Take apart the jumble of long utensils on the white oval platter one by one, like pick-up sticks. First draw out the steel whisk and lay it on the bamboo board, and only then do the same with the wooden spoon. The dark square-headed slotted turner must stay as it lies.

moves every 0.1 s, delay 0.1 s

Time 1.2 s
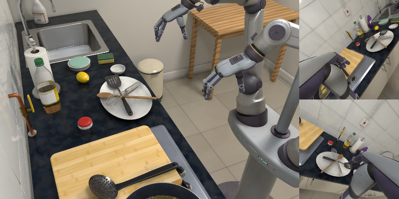C539 R523649543499600500400499494106t516488636i528615637m505616638r482616634 L560649443500600500600500505106t517512636i528385637m505384638r482384634

hold
R495506500499502500500t500506501i499494501m500494500r501494500 L502500497
R487515499497505501500t500511501i499489501m500488500r501488500 L504500493
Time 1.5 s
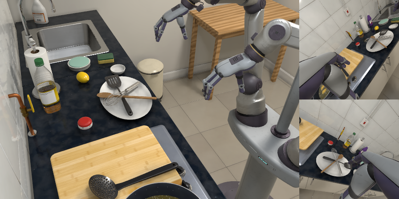C539 R523649543499600499400499494106t516488636i528614637m506615638r482615634 L560649443500600500600500505106t517512636i528385637m506384638r482384634

R479525498494508502500t500511501i499488500m500488500r501488500 L508500487
R473533498493511503500t500512500i499490500m500488500r501489500 L512500481
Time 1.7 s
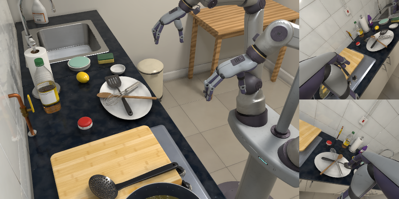C539 R519653543498600496400498499094t517497637i528606639m505607638r483607634 L561649440500600500600500505106t517512636i528385637m505384638r482384634

R469537497492513503500t500511500i499490500m500488500r501489500 L515500475
R467540497491514503500t500511500i499489500m500488500r501489500 L516500472
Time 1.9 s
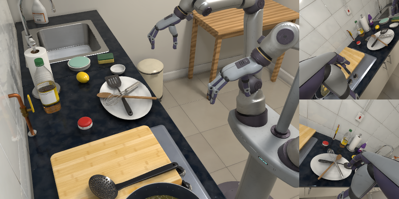C539 R512661542496600491400497508080t517503637i527600638m506600638r484600634 L564649436500600500600500505106t517512636i528385637m506384638r482384634

R468540498491514503500t500511500i499490500m500488500r501489500 L516500473
R469539497491515503500t500510500i499490500m500488500r501488500 L516500474
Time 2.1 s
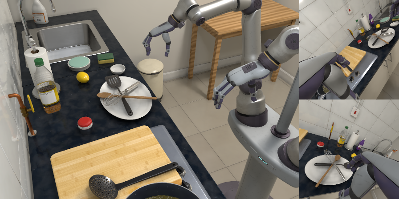C539 R505670541493599485402496519065t517510637i526592638m506592638r484593634 L567649429500600501600500505106t517512636i528385637m505384638r482384634

R469537497491515504500t500509500i500495500m500495500r500495500 L513500479
R470536497492513504500t500502500i500495500m500496500r500495500 L508500486
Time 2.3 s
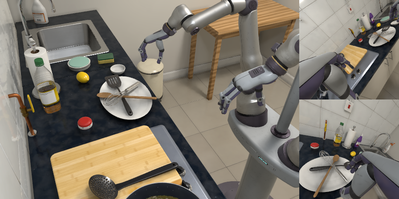C539 R498678540489597479405496530052t517517637i526586638m505584638r485585634 L571649424500600501600500505106t517512636i528385637m506384638r482384634

R470538497494509502500t500503500i500496500 L505500492
R469539496496505501500t500503499i500496499
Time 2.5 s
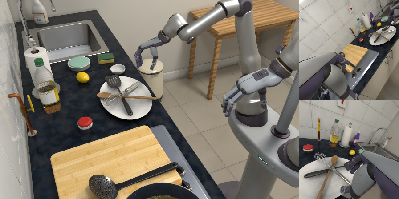C539 R491686540485596475408496539048t517519637i525584638m505583638r485584634 L572649421500600501600500505106t517512636i528385637m506384638r482384634

R468538496498503501500t501513498i499492499m500496499
R471534496498503501500t500502500i500498500m500499500
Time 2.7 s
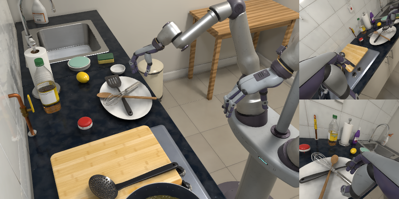C539 R484694539484595473409497542043t517522637i525581638m505582638r485582634 L573649421500600501600500505106t517512636i528385637m506384638r482384634

R477527497t500497500i500502500m500501500
R483520498499502501500
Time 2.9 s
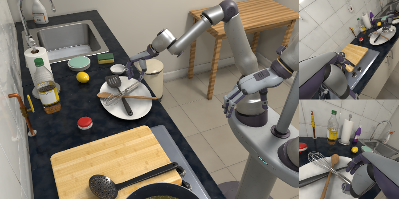C539 R478702538483595472410497543038t517525636i525579638m505580638r485582634 L573649421500600500600500505106t517512636i528385637m506384638r482384634

R490511499t500497500
hold
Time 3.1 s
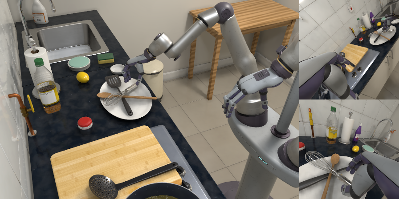C539 R474705538483594472411497545044t517522636i525581638m506582638r485582634 L573649421500600500600500505106t517512636i528385637m505384638r482384634

R499500500500500501500
hold
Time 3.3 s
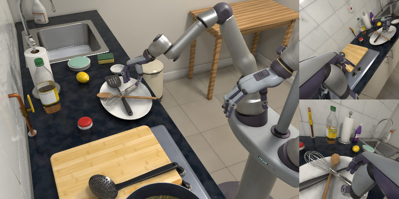C539 R474706538482594472411496545044t517521636i525582638m506582638r485582634 L573649421500600500600500505106t517512636i528385637m505384638r482384634

hold
R500501500m500499500r500499500
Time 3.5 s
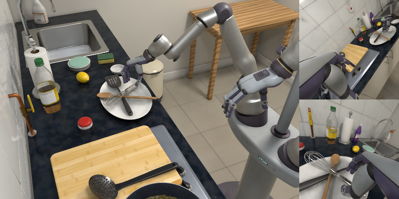C539 R474706538482594472411496545044t517521636i525582638m505582638r485582634 L573649421500600500600500505106t517512636i528385637m505384638r482384634

R497509498t500504500i500496500m500495500r501494500
R495518497
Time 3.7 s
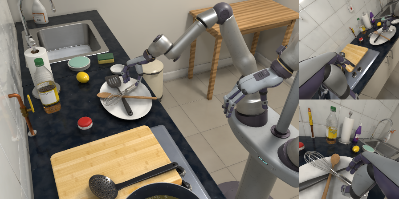C539 R474706538481594472411496545044t517521636i525582638m505581638r485582634 L573649421500600500600500505106t517512636i528385637m505384638r482384634

R495519497t500504500i500496500m500495500r501494500
R496515498t500503500i500496500m500495500r501494500
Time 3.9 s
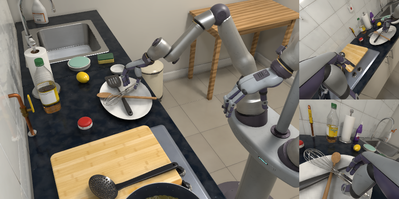C539 R472711537482594472411496545037t517524636i525578638m505577638r486577634 L573649421500600500600500505106t517512636i528385637m505384638r482384634

R497509498t500503500i500496500m500495500r501494500
Rt500503500i500496500m500495500r501494500
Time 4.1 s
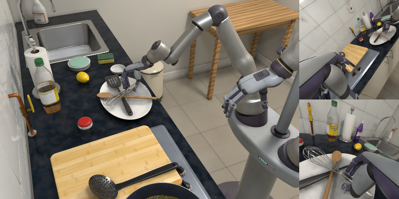C539 R471714536482594472411496545033t517526636i525576638m506574638r486573634 L573649421500600500600500505106t517512636i528385637m506384638r482384634

Rt500503500i500496500m500495500r501494500
Rt500503500i500496500m500495500r501494500
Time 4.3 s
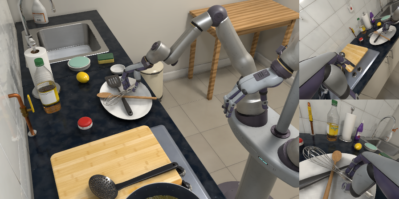C539 R471714536481594472411496545028t517528636i524573638m506571638r487569634 L573649421500600500600500505106t517512636i528385637m505384638r482384634

Rt500504500i500496500m500495500r501494500
Rt499504500i500496500m500495500r501494500
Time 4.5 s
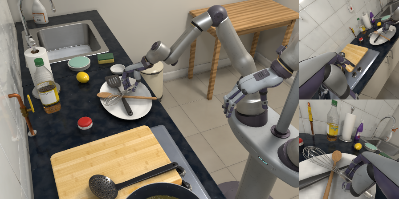C539 R471714536481594472411496545023t517530637i524571638m506568638r487565634 L573649421500600500600500505106t517512636i528385637m506384638r482384634

Rt499504500i500496500m500495500r501494499
Rt500501500i500496500m500497500
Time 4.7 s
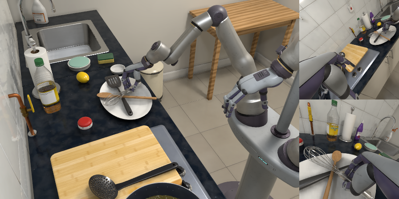C539 R471714536481594472411495545019t517532637i524568638m505565638r487562634 L573649421500600500600500505106t517512636i528385637m505384638r482384634

Rt500499500i500496500m500500499r500500499
Rt500503499i500500499m500499499r500499500
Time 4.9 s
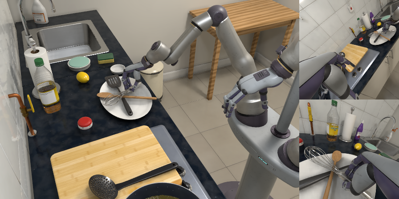C539 R471714536481594472411495545018t517531637i524566638m505564638r487560634 L573649421500600500600500505106t517512636i528385637m506384638r482384634

Rt500508498i500499499m500498499
Rt500512498i500497499m500496499r500499500
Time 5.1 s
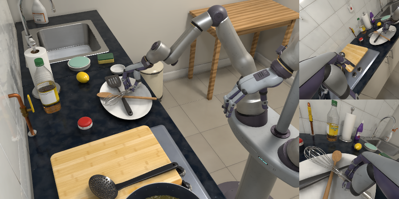C539 R471714536481594472411495545018t517531637i524566638m506564638r487561634 L573649421500600500600500505106t517512636i528385637m505384638r482384634

Rt500512498i500495499r500498499
Rm500495498
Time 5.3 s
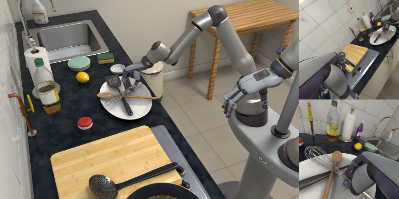C539 R471714536481594472411495545016t517533637i524567638m506564638r487561634 L573649421500600500600500505106t517512636i528385637m505384638r482384634

Rt500513497i499493498r500497499
Rt501521493i499489496m500492497r500496498
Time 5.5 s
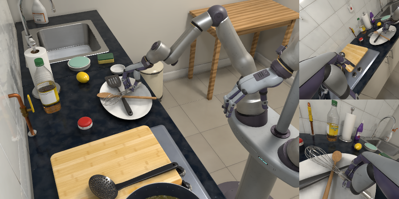C539 R471714536481594472411495545016t517533637i524566638m506564638r487561634 L573649421500600500600500505106t517512636i528385637m505384638r482384634

R500499500t502525491i499487495m500491496
R501495501t502527491i499485495m500490496r500495498
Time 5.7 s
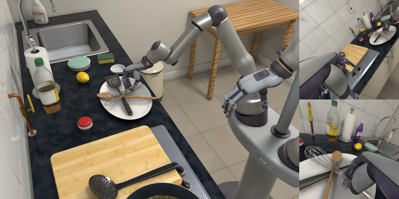C539 R471714536481594472411496545015t517534637i524566638m506563638r487560634 L573649421500600500600500505106t517512636i528385637m505384638r482384634

R501488501
R502479500
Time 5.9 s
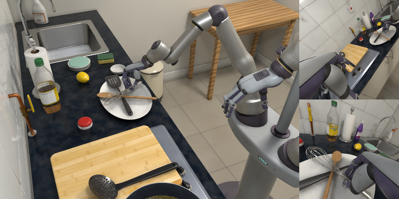C539 R472712537481594472411496545014t518534637i524566638m506563638r487560634 L573649421500600500600500505106t517512636i528385637m505384638r482384634

R503472497t501526490
R503468490500502500500
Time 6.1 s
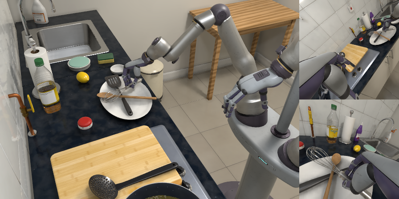C539 R472707537481594472411496545014t518534637i524566638m506563638r487560634 L573649421500600500600500505106t517512636i528385637m506384638r482384634

R501465482501503500500
R501468479501503499500
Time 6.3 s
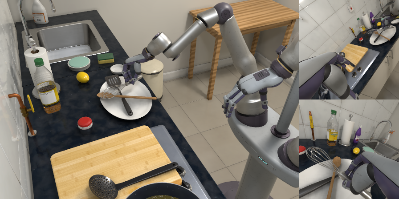C539 R473700534481594472411496546014t518534637i524566638m506563638r487560634 L573649421500600500600500505106t517512636i528385637m506384638r482384634

R500473482501503499500
R499479486
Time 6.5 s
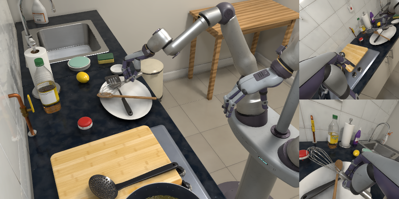C539 R473693529481594473412496548014t518534637i524566638m505563638r487560634 L573649421500600500600500505106t517512636i528385637m505384638r482384634

R499485490500502500500
R500493495500501500500
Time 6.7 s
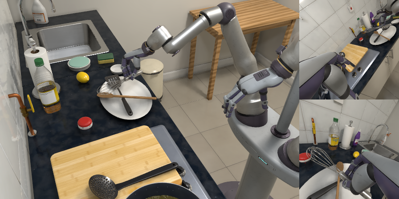C539 R473689526481594473413496549014t518534637i524566638m506563638r487560634 L573649421500600500600500505106t517512636i528385637m506384638r482384634

R500498498t500526490m500490495
hold
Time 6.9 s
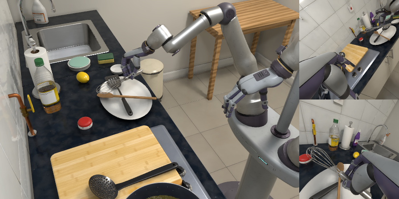C539 R473688526481594474413496550014t518534637i524566638m505563638r487560634 L573649421500600500600500505106t517512636i528385637m506384638r482384634

hold
R500500487500502500500
R500501471501504500500
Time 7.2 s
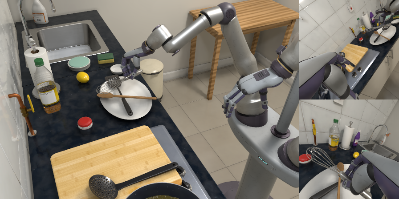C539 R473688526481594473413496550014t518534637i524566638m506563638r487560634 L573649421500600500600500505106t517512636i528385637m506384638r482384634

R500502458501505499500
R501502451501506499500t499526491
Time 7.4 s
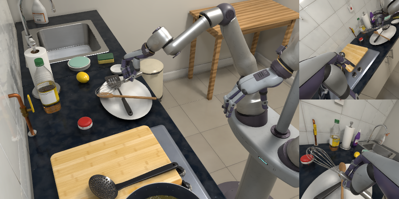C539 R473688520480595475415496552014t518534637i524566638m506563638r487560634 L573649421500600500600500505106t517512636i528385637m505384638r482384634

R501501446501507499500
R501502444502507500500
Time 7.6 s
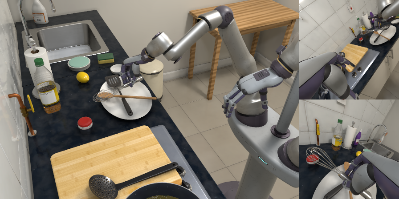C539 R473688509480595476417497556014t518534637i524566638m506563638r487560634 L573649421500600500600500505106t517512636i528385637m506384638r482384634

R501502445502507500500
R500502446501507499500
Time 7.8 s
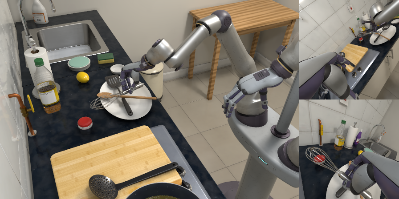C539 R473689497479595479421496561014t517533637i524565638m505563638r487560634 L573649421500600500600500505106t517512636i528385637m506384638r482384634

R500502444501507499500
R500502444501507499500
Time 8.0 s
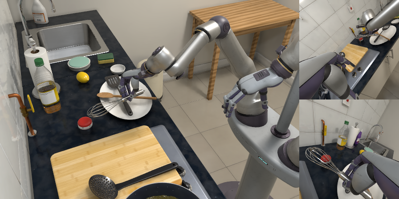C539 R473689485478596480424496565014t517533637i524565638m505563638r487560634 L573649421500600500600500505106t517512636i528385637m506384638r482384634

R500503444501508499500
R500505445501509500500
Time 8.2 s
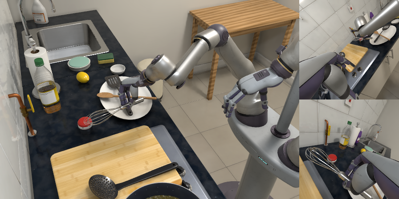C539 R473689473478596482428496569014t517533637i524565638m505563638r487560634 L573649421500600500600500505106t517512636i528385637m506384638r482384634

R499511446502507500500
R498517451501505500500
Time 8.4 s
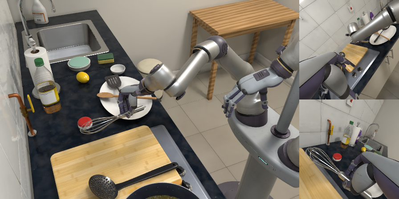C539 R473690460478596485433496574014t517533637i524565638m506563638r487560634 L573649421500600500600500505106t517512636i528385637m506384638r482384634

R498522460500503500500
R497522473t499520493i499490496m500492496r500497499
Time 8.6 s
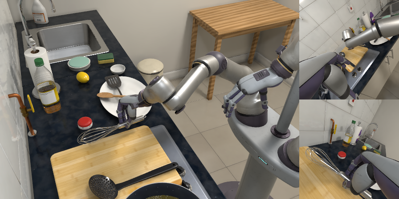C539 R473694449478597487436496577014t517533637i524565638m505563638r487560634 L573649421500600500600500505106t517512636i528385637m506384638r482384634

R497520485t499507498i500496499m500497499r500499500
R498515493t500499500i500501500m500501500r500501500
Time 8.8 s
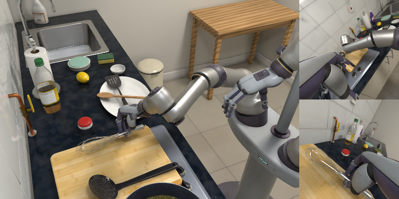C539 R472699443478597487437496577014t517533637i524565638m505563638r487560634 L573649421500600500600500505106t517512636i528385637m506384638r482384634

R499507498t500499500m500502500r500501500
Rt500499500i500502500m500502500r500502500
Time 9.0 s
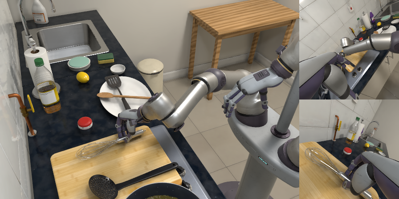C539 R472703441477596487437496577017t517532637i524566638m505563638r487560634 L573649421500600500600500505106t517512636i528385637m505384638r482384634

Rt500499500i500502500m500502500r500503500
R500499500t500496500i501506500m500507500r499507500
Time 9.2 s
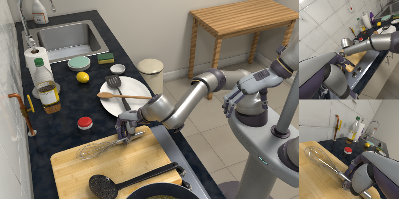C539 R472703441477596487437496577019t517531637i524567638m505565638r487561634 L573649421500600500600500505106t517512636i528385637m505384638r482384634

Rt500492500i501510500m500513500r499515500
R500499500t500494500
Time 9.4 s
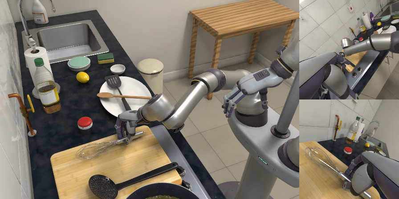C539 R472703441477596487437496577023t517529637i524569638m506567638r487565634 L573649421500600500600500505106t517512636i528385637m506384638r482384634

Rt500498500r499509500
hold
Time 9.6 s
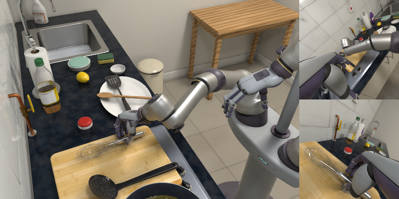C539 R472703441477596487437496577036t517524637i525576638m505577638r486575634 L573649421500600500600500505106t517512636i528385637m505384638r482384634

R500498500
R504488503
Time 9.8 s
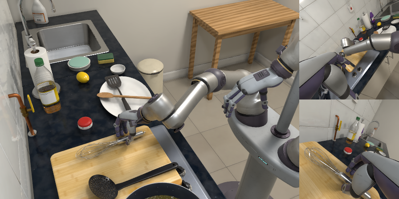C539 R472703441477596487437496577037t517524637i525578638m505578638r486578634 L573649421500600500600500505106t517512636i528385637m505384638r482384634

R507477507t499504500i500497500m500496500r500496500
R509470516500501500500t500505499m500498499
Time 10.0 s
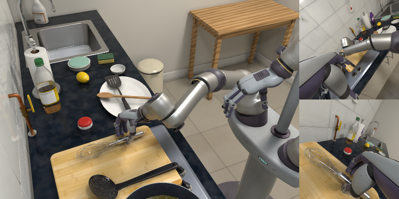C539 R473701442477596487437496577037t517524637i525578638m505578638r486579634 L573649421500600500600500505106t517512636i528385637m506384638r482384634

R510471524501503499500t500513497i499493498m500496498
R507480535501509497500t500503500i500498500m500498500
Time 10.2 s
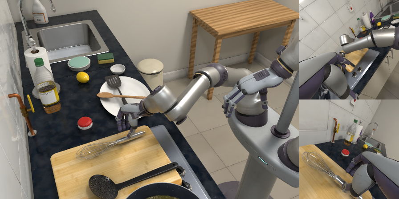C539 R475695445477596487437496578032t517527637i525575638m505576638r486575634 L573649421500600501600500505106t517512636i528385637m505384638r482384634

R502494542501514494500t500508499i500495499m500496500
R500501548501516493500t500495501i500502501m500500501
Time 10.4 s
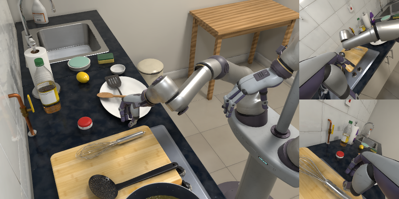C539 R476690452478597489442496581023t517534635i524572637m506574637r486575634 L573649421500600501600500505106t517512636i528385637m506384638r482384634

R500503551501516493500
R500503553502516494500
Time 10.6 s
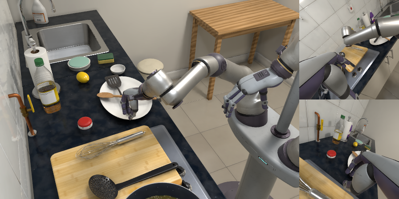C539 R477690462482598492452499588021t517535636i524571637m505573638r486575634 L573649421500600501600500505106t517512636i528385637m505384638r482384634

R500503553502516494500
R500503552502516493500
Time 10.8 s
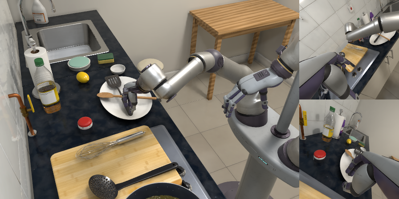C539 R477691474486599494463500593028t517530636i524574638m505574638r486575634 L573649421500600501600500505106t517512636i528385637m505384638r482384634

R499504551502516493500
R498506545501516493500
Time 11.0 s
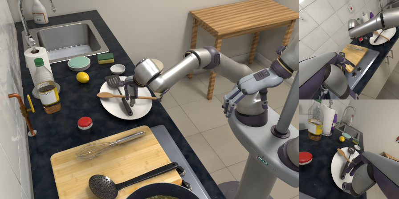C539 R477691486490599497474501597028t517529636i524574638m505574638r486575634 L573649421500600501600500505106t517512636i528385637m505384638r482384634

R497507540501516494500
R496514541502512495500
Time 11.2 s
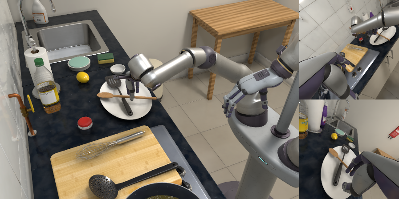C539 R477692496495600498487501599028t517529636i524574638m506574638r486575634 L573649421500600501600500505106t517512636i528385637m506384638r482384634

R495519545501507497500
R494522542501504498500
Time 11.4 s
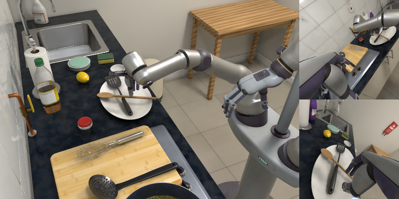C539 R477695505499600499496501600028t517529636i524574638m506574638r486575634 L573649421500600501600500505106t517512636i528385637m506384638r482384634

R493523535501503499500
R494519525500503499500
